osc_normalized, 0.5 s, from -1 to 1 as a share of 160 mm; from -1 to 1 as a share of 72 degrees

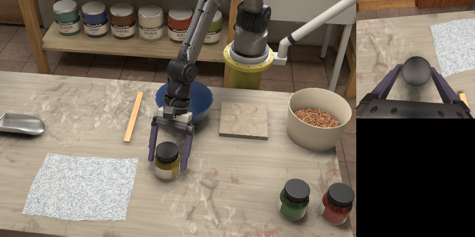R 528 -210 45, 46 -10 -88, -22 -97 -1, 80. Camera 1243 -90 881, -72 -9 -69, -12 99 0

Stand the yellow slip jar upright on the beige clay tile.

[-0.005, -0.007, -0.066, -0.024, -0.076, -0.017, -0.12]
